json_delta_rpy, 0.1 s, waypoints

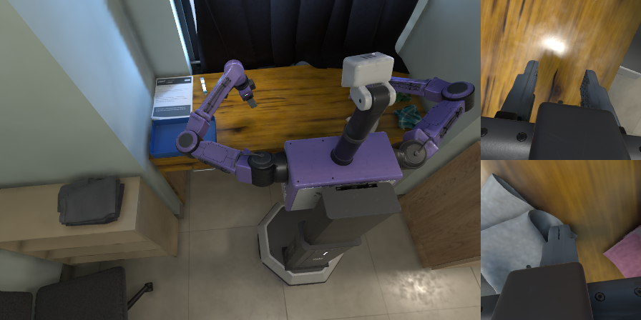R 498 -323 15, -2 0 -100, 98 -19 -2, 0. L 490 239 191, 6 -34 -94, -99 -17 0, 50. Base. Camera -342 318 1179, 47 0 -88, -8 -100 -4

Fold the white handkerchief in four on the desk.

{"right": {"position": {"x": 5.0, "y": -0.4, "z": 35.0}, "rotation": {"roll": -0.2, "pitch": -0.3, "yaw": 0.4}, "grip": 0.44}, "left": {"position": {"x": 0.0, "y": -0.3, "z": 0.2}}, "base": {"forward": 0.2, "left": 0.0, "turn_left": 0.0}}
